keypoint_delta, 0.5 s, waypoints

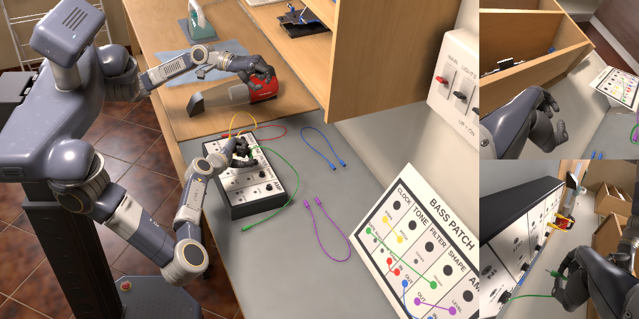R 11 1059 1177, 91 34 21, -23 0 97, 0, tips 18 36 106, 19 56 108, 6 45 62, -10 43 56, -22 42 51. L 55 887 1317, 67 67 -32, -60 74 29, 8, tips 18 -30 107, 18 -64 108, 6 -43 74, -10 -41 66, -21 -39 60. Base. Camera 2053, -2 67 74, 100 3 0

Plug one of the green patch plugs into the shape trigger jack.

R485540496501497504500497504t501509495i502490494m500501499r500501499l500501499 L500500500t500500500i500500500m500500500r500500500l500500500 B500500500
